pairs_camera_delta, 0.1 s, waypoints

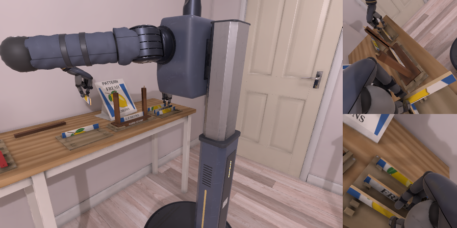R -31 -73 1309, -1 94 33, -74 -23 63, 5, tips 15 32 125, 16 61 125, 6 44 74, -10 40 66, -22 39 60. L -410 -95 899, -4 94 34, -77 19 -61, 0, tips 15 -36 125, 16 -53 126, 7 -43 70, -10 -41 63, -21 -39 57. Base. Camera 435, 2 -95 -33

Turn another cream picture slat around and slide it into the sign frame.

R: position x=+0 y=-1 z=+0 rotation rx=+0.0 ry=-0.8 rz=-0.2 grip=+1 thumb thumb_x=+0 thumb_y=+0 thumb_z=+0 index index_x=-1 index_y=+1 index_z=+0 middle middle_x=+0 middle_y=+0 middle_z=-1 ring ring_x=+0 ring_y=+0 ring_z=+0 little little_x=+0 little_y=+0 little_z=+0 | L: position x=+9 y=-34 z=+11 rotation rx=+1.0 ry=-22.7 rz=-7.9 thumb thumb_x=+1 thumb_y=-6 thumb_z=-1 index index_x=+0 index_y=+0 index_z=-1 middle middle_x=+0 middle_y=+0 middle_z=+0 ring ring_x=+0 ring_y=+0 ring_z=+1 little little_x=+1 little_y=+0 little_z=+1 | base forward=+0 left=+0 turn_left=+0.0
